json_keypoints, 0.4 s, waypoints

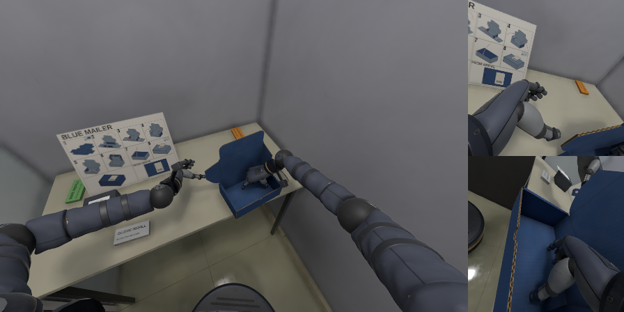R 576 -66 15, 4 2 -100, -9 100 2, 66, tips 16 -10 122, 16 99 125, 6 44 74, -10 40 66, -21 39 60. L 572 185 141, 54 -61 -57, -75 -66 0, 80, tips 15 1 125, 21 -94 125, 4 -94 125, -12 -95 122, -28 -96 107. Base. Camera 128 4 703, 69 4 -73, 5 -100 0
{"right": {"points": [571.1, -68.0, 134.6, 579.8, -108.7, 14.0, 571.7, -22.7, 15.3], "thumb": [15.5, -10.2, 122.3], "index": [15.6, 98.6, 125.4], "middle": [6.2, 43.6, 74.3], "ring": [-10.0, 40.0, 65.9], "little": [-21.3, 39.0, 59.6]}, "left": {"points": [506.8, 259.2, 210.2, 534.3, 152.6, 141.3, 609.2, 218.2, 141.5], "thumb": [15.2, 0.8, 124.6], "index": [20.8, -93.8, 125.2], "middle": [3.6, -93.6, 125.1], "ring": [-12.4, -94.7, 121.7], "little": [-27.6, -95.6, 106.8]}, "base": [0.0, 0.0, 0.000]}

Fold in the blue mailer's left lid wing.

{"right": {"points": [570.2, -68.6, 126.8, 577.8, -103.7, 6.8, 571.1, -32.2, 6.9], "thumb": [15.9, -8.3, 122.7], "index": [17.2, 90.8, 127.2], "middle": [6.3, 43.4, 74.8], "ring": [-10.3, 40.2, 65.6], "little": [-21.2, 38.7, 59.3]}, "left": {"points": [497.1, 232.4, 209.8, 524.6, 125.9, 140.6, 599.6, 191.8, 141.0], "thumb": [15.2, 0.7, 124.6], "middle": [3.7, -93.7, 125.1], "ring": [-12.2, -94.2, 121.5], "little": [-27.5, -95.6, 106.9]}}
